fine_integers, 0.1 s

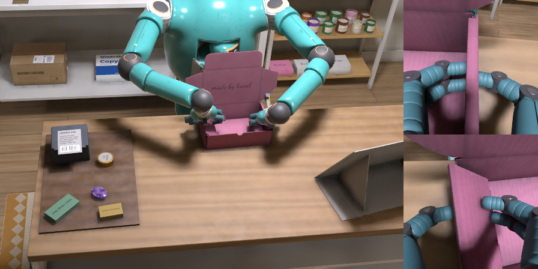R 458 -88 42, -54 15 -83, 5 99 15, 38, tips 0 -29 130, 12 21 130, -12 32 131. L 441 129 21, -70 -2 -72, -3 100 0, 5, tips 0 11 128, 12 -11 132, -12 -11 129. Base. Camera 1993 -357 1373, -73 12 -67, 13 99 5
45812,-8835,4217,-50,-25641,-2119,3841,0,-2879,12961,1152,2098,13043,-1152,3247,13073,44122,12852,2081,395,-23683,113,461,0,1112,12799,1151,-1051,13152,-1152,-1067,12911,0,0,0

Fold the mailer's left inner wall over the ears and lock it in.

45821,-9303,3306,398,-25268,-523,3284,0,-2576,12850,1151,1890,12948,-1151,2864,12971,43899,12965,1100,401,-22915,34,0,0,343,12330,1151,-183,12659,-1151,-699,12630,7,6,1
